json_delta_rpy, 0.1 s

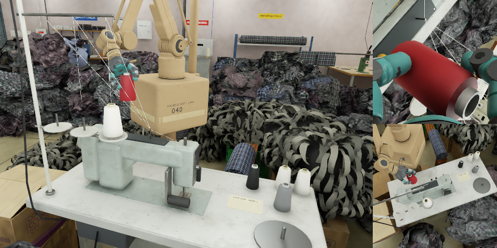R 261 -381 1247, 64 13 -76, 68 -56 48, 63, tips 0 -40 119, 36 21 119, -38 22 119. Camera 1302 -861 1458, -75 58 -33, 60 80 3

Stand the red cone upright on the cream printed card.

{"arm": {"position": {"x": 18.1, "y": 15.7, "z": -1.3}, "rotation": {"roll": 0.0, "pitch": 0.1, "yaw": -2.2}, "grip": 0.36}}
